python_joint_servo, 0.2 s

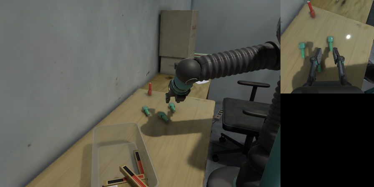R joints -74 -8 108 -43 84 98, 311 306 78, 64 -21 -74, -31 -95 0, 34. Torso joints 138. Camera -311 704 424, 85 -34 -40, -37 -93 0
arm.servo_j([-1.292, -0.136, 1.878, -0.745, 1.469, 1.714])
arm.gripper.move(0.034)
torso.move(0.138)

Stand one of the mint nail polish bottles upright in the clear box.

arm.servo_j([-1.307, -0.152, 1.966, -0.848, 1.454, 1.793])
